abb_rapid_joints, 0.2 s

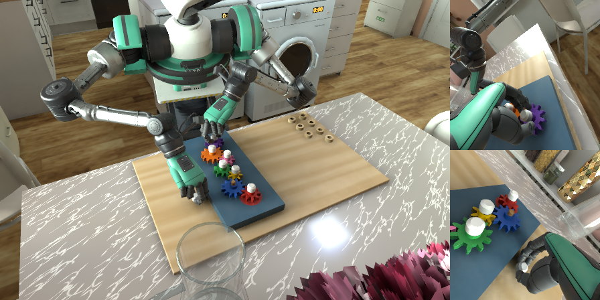R joints 90 46 -79 103 59 -62 36, 600 -94 798, 0 0 -100, 91 43 0, 13, tips 15 31 124, 24 59 125, 6 60 125, -10 43 56, -22 42 51. L joints 57 35 -43 132 61 -85 7, 410 7 843, 2 -2 -100, -43 90 -3, 21, tips 15 -29 124, 24 -65 125, 5 -65 125, -10 -43 56, -22 -42 51. Torso joints 136. Base. Camera 1172 -166 1447, -74 20 -65, 27 96 0
T_ROB_R: MoveAbsJ [90.2,45.6,-78.6,103.3,58.8,-61.5,36.1], vmax, fine, tool0;
T_ROB_R: g_MoveTo 13.3;
T_ROB_R: Set_thumb [15.4,31.2,123.7];
T_ROB_R: Set_index [23.5,59.0,125.1];
T_ROB_R: Set_middle [6.0,60.0,125.3];
T_ROB_R: Set_ring [-10.0,42.9,55.8];
T_ROB_R: Set_little [-21.8,41.8,50.8];
T_ROB_L: MoveAbsJ [57.1,35.2,-43.2,132.1,60.7,-85.2,7.4], vmax, fine, tool0;
T_ROB_L: g_MoveTo 20.8;
T_ROB_L: Set_thumb [15.4,-28.9,123.7];
T_ROB_L: Set_index [24.0,-64.8,125.1];
T_ROB_L: Set_middle [5.3,-64.7,125.2];
T_ROB_L: Set_ring [-10.0,-42.6,56.4];
T_ROB_L: Set_little [-22.0,-41.6,51.4];
Set_torso [135.6];
Set_base [0.0,0.0,0.0];

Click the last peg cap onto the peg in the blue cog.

T_ROB_R: MoveAbsJ [90.9,45.6,-78.0,103.5,59.6,-62.4,35.9], vmax, fine, tool0;
T_ROB_R: g_MoveTo 0.0;
T_ROB_R: Set_thumb [17.3,53.4,115.6];
T_ROB_R: Set_index [22.1,48.3,121.0];
T_ROB_R: Set_middle [5.6,48.7,120.1];
T_ROB_R: Set_ring [-10.1,43.3,55.7];
T_ROB_R: Set_little [-21.5,41.8,50.7];
T_ROB_L: MoveAbsJ [59.4,34.7,-41.5,131.9,63.3,-87.3,8.0], vmax, fine, tool0;
T_ROB_L: g_MoveTo 28.7;
T_ROB_L: Set_thumb [15.5,-25.2,123.7];
T_ROB_L: Set_index [24.0,-67.8,125.1];
T_ROB_L: Set_middle [6.3,-68.7,125.2];
T_ROB_L: Set_ring [-10.0,-40.6,62.4];
T_ROB_L: Set_little [-21.0,-39.6,57.4];
Set_base [0.0,0.1,0.0];
